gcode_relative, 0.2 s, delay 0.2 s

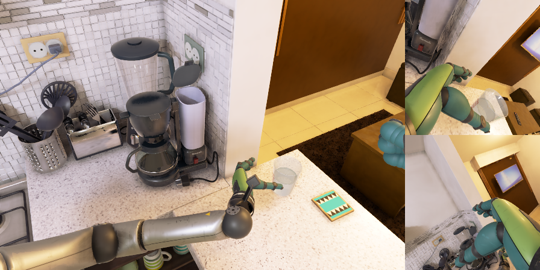R 417 -119 612, -21 96 -18, 87 27 40, 96, tips 15 -12 123, 21 106 124, 4 106 125, -13 107 122, -28 104 102. L 762 228 125, 95 -3 -30, -4 -100 0, 96, tips 15 12 123, 21 -106 124, 4 -106 125, -13 -107 122, -28 -104 102. Camera 271 -150 767, 45 62 -64, 81 -59 0

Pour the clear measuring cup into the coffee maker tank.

T2 G91 G1 X2.5 Y-0.5 Z-1.1
